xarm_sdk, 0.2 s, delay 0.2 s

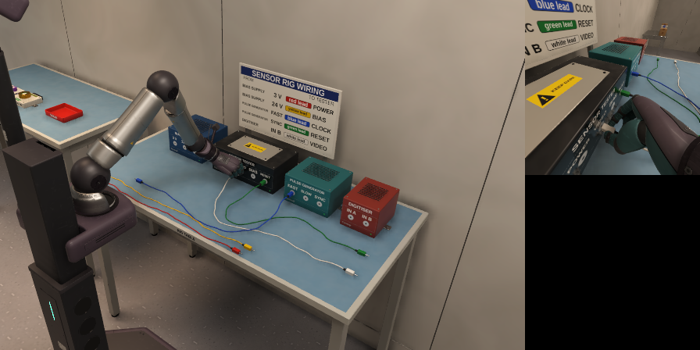R 657 -88 58, 55 7 -83, 14 -99 1, 0, tips 15 37 123, 16 59 125, 7 45 63, -10 42 56, -22 41 51. Base. Camera -627 -1135 1077, 69 50 -53, 60 -80 3
arm.set_servo_cartesian([656.6, -87.9, 58.2, 179.6, -33.5, 8.1])
arm.set_gripper_position(3)
arm.move_thumb(15.4, 36.6, 123.5)
arm.move_index(15.7, 58.7, 125.1)
arm.move_middle(6.8, 45.3, 62.9)
arm.move_ring(-10.1, 42.5, 56.4)
arm.move_little(-21.8, 41.4, 51.4)
base.move(0.0, 0.0, 0.0)

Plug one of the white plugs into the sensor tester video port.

arm.set_servo_cartesian([668.3, -82.3, 58.7, 179.7, -33.8, 8.4])
arm.set_gripper_position(0)
arm.move_thumb(20.0, 69.0, 106.8)
arm.move_index(22.7, 25.1, 106.5)
arm.move_middle(6.7, 45.3, 63.1)
arm.move_ring(-10.2, 43.1, 55.7)
arm.move_little(-21.1, 40.6, 52.1)
base.move(0.1, 0.1, 0.0)
